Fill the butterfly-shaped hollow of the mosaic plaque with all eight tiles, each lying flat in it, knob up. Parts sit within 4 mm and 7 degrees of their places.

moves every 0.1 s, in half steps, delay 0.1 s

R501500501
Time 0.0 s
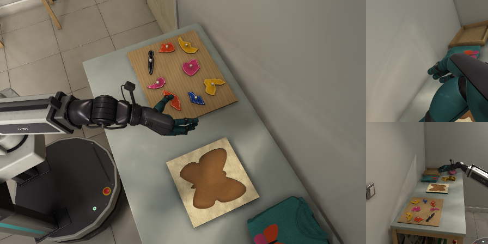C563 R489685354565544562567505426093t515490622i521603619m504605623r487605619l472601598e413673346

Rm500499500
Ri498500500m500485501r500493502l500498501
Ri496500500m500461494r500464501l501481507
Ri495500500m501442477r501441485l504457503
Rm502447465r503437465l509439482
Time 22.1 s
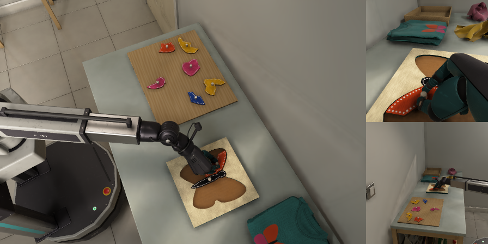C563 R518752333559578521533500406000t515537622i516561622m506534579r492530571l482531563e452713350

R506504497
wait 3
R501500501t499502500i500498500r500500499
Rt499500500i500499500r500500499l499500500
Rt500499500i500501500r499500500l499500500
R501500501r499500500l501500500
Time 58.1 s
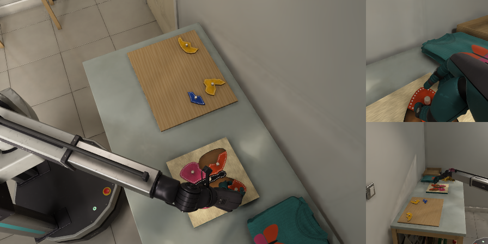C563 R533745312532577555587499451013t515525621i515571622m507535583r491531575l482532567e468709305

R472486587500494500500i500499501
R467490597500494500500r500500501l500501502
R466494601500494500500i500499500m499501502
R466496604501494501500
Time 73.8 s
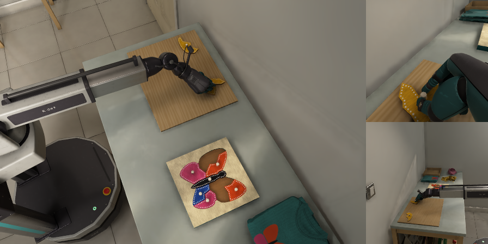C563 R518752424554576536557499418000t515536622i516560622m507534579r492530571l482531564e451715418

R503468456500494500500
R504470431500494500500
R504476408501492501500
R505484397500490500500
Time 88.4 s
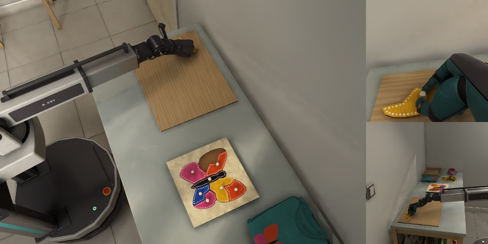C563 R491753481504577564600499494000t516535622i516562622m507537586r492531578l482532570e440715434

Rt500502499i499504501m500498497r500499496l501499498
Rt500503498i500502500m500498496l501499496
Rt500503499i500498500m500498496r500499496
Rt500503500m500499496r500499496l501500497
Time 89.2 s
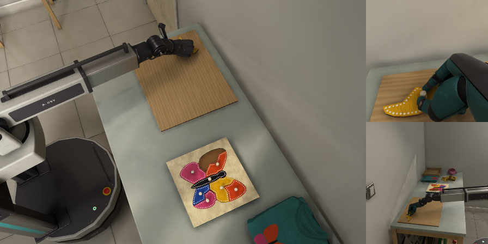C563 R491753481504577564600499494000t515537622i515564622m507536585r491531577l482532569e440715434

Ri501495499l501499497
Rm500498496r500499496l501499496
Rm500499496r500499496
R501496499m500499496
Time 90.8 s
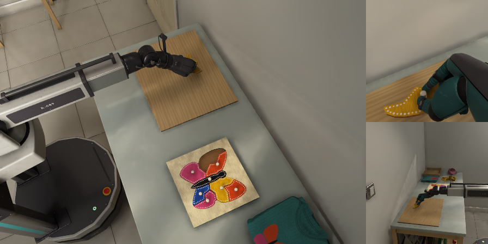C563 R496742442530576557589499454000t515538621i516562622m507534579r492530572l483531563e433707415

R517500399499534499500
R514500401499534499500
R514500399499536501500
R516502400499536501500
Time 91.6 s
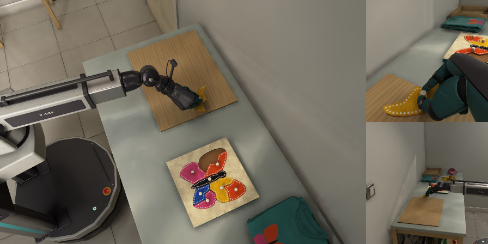C563 R503742396554576535555500416000t516539621i516563622m507534579r492530571l483531563e434706395

R516500400499534501500i501496499
R517500399499534501500
R517502399500534500500
R517502401500534500500
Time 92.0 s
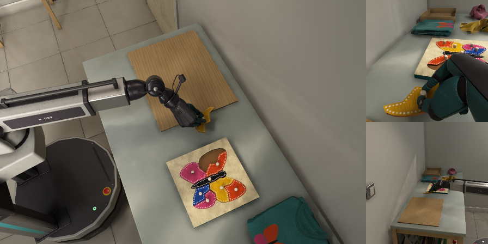C563 R506742374561576520532500405000t516539622i516563622m507534579r492530571l483531563e439706385

R517502401497536500500
R517502401497534500500
R517504407499532501500
R514510421500528500500
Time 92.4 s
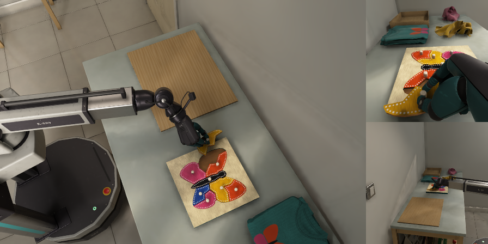C563 R510742351564576504507499400000t516539622i516563622m507534579r492530571l483531563e447706375

R512518440500522500500
R508530465499514501500
R503536489
R500524500
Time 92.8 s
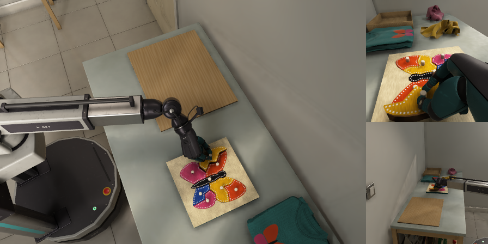C563 R512747339564577495493499400000t516539622i516563622m507534579r492530571l483531563e454709369

R501508501
R501502501
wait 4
R500500503
hold
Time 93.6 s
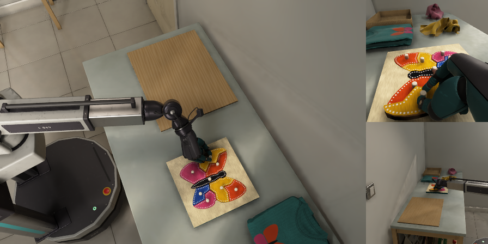C563 R512749340564577495493499400000t516539622i516563622m507534579r492530571l483531563e454712369

Rt501504499i500497500
hold
hold
R500504500504498499500
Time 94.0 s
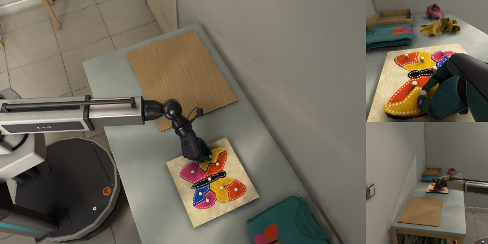C563 R512749340564577495493499400000t516539622i516563622m507534579r492530571l483531563e454712369

R500506500508496500500
R500506500
R501504499
R501506499
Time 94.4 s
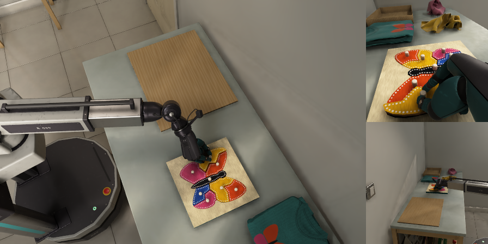C563 R511750340564577499495503400000t516539622i516563622m507534579r492530571l483531563e453712367

R501506501
R501508501
R500510500
hold
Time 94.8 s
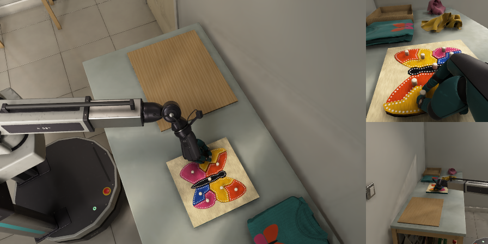C563 R511751340564577499495503400000t518540622i516563622m507534579r492530571l483531563e453713367

R503508500
Rt497504498i500496499
hold
R503506500
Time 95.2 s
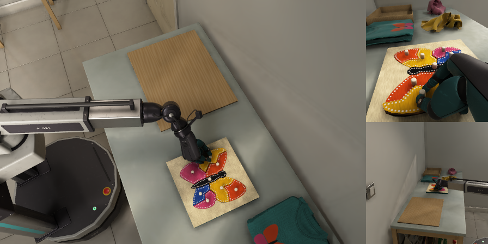C563 R511751340564577499495503400000t518540621i516563622m507534579r492530571l483531563e453713367

R503500500
R503492500
R501492501
hold
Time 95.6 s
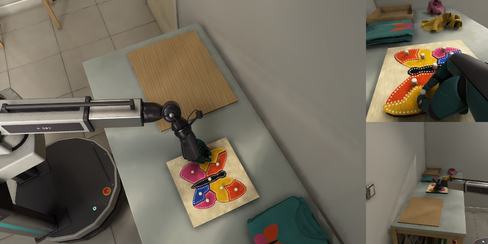C563 R512751340564577499495503400000t516540621i516563622m507534579r492530571l483531563e453712367

hold
hold
R501500501500506500500
R501502501500512500500
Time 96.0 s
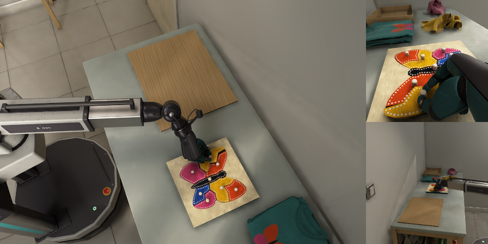C563 R512750340564577499495503400000t516540621i516563622m507534579r492530571l483531563e453712367

R501504501
R501504501
R501506501500502500500
R501506501
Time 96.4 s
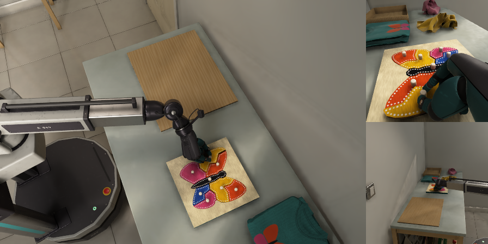C563 R512751340564577496490503401000t516540621i516563622m507534578r492530571l483531563e455712369

R500508500
R500508500
hold
hold
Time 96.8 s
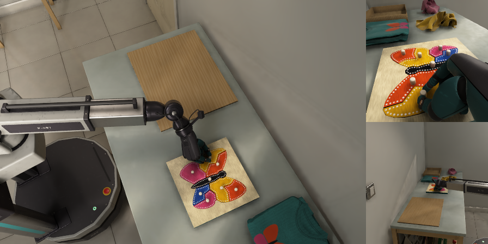C563 R512752340564577495489503401000t516540621i516563622m507534578r492530571l483531563e455714369

R501502501500502500500
R501502501501504499500
hold
hold
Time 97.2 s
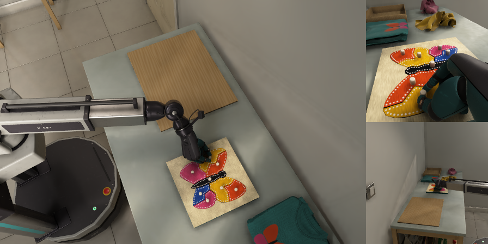C563 R512752340564576495487503401000t516540621i516563622m507534578r492530571l483531563e455714369

hold
Rt499502500i500498500r500500499
R503500500t499500500i499500500r500500499
Rt500499500i500501500r499500500
R500500500r499500500
R500500500t500498500i500501500r500500499
Ri500502500r500500499
R501494501t500495500i500505500r501500500
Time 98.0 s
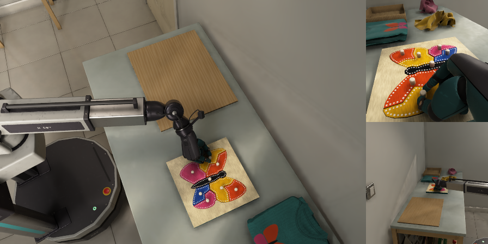C563 R512752340564576495487504401000t515538621i516565623m507534578r491530572l483531563e455714369

R501484501t500489500i500508500m500501504r500501503l500500502
R500470500t500488500i500508500m500501505l499501505
R497460500m500501505r499501503l499501506
R480454499i500502500m500501504r500501503
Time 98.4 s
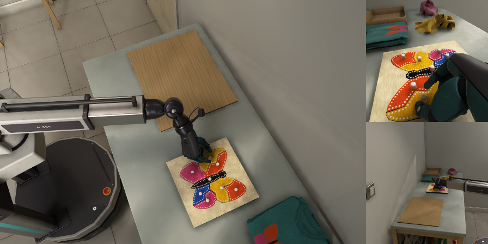C563 R511747340564576495487504401011t515528621i516572623m507535582r492530575l482531566e455710369

R459450497t500498501i500499500
R435448495m499501503l500501502
R418452495i500498500r500500501
R415452495t500499500i499498500
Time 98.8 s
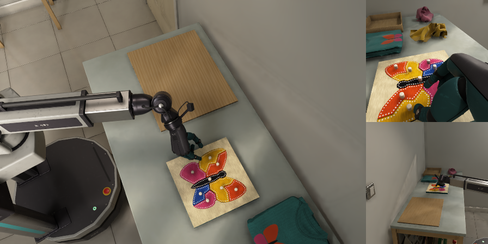C563 R500736339564576495487504401014t515525622i516572623m506536586r492531577l482532570e446701368

R418454495
R424460495
R436466497500500503500
R453474497
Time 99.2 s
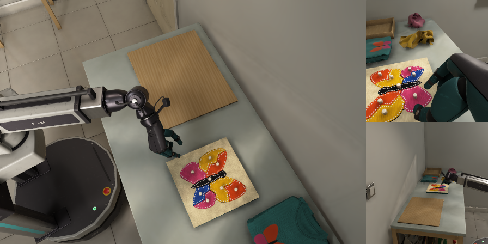C563 R482726338564576495487504401014t515524622i515571623m506536587r492531578l482532570e428693367

R465480498
R482490498
hold
R501500501
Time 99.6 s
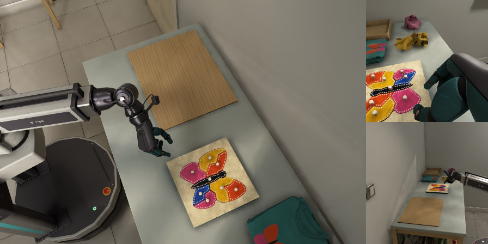C563 R475723337564577495487504401015t515524622i515571623m506536587r492531578l482532570e420689366

hold
hold
hold
hold
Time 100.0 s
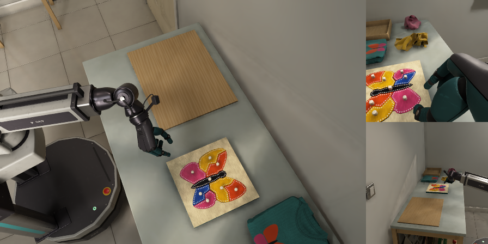C563 R475723337564577495487504401015t515524622i515571623m506536587r492531578l482532570e420689366

hold
hold
hold
hold
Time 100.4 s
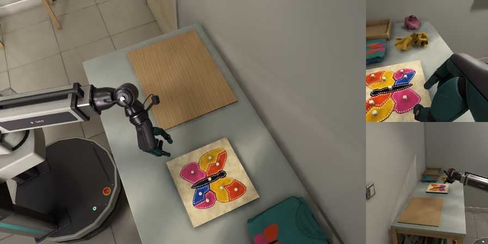C563 R475723337564577495487504401015t515524622i515571623m506536587r492531578l482532570e420689366

done
